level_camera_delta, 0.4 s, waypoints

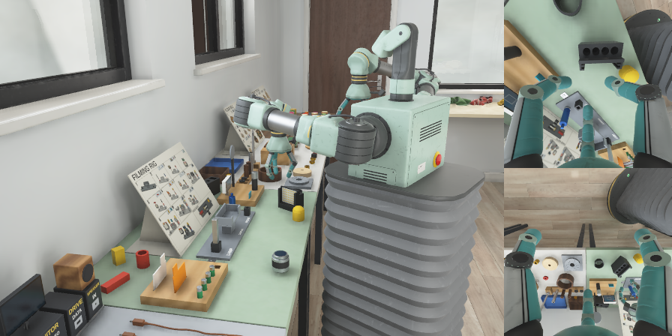R 414 352 1719, -1 100 0, -68 0 -73, 142, tips 0 -82 147, 71 41 147, -71 41 147. L 92 522 1579, 0 100 0, 96 0 -29, 57, tips 0 37 146, 31 -18 147, -32 -18 147. Base. Camera 670, -1 30 95, 100 2 0

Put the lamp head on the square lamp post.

R500500500i500500500 L559535520500496500512t500506500i506497500m495497500 B500500500
